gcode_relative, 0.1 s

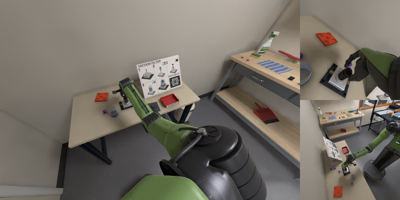R 687 -243 952, 0 0 -100, 97 -22 0, 5, tips -3 32 124, 32 60 125, 7 44 71, -10 41 62. Head -38 48. Camera 112 -49 1544, 53 -41 -74, -62 -79 0

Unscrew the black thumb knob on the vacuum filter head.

G91 G1 X0.0 Y0.1 Z0.0 A0.0 B0.0 C0.0 S14.5
M100 (thumb) 5.5 -3.0 0.0
M100 (index) -5.0 3.0 -0.1
